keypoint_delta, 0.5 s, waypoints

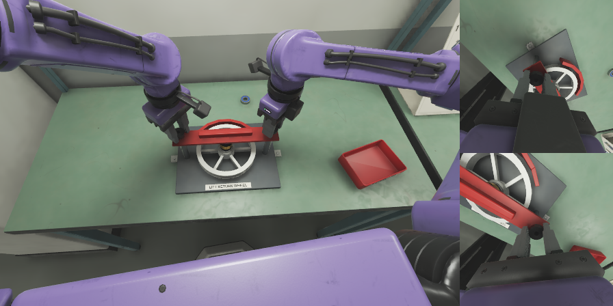R 109 451 325, 0 100 0, 67 0 74, 29. L -130 451 311, 0 100 0, 61 0 79, 29. Base. Head -9 61. Camera 596, 0 87 48, 100 0 0

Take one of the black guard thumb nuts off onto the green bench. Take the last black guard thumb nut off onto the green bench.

R502482499519500521481500479 L497482499482500478517500523 B500500500
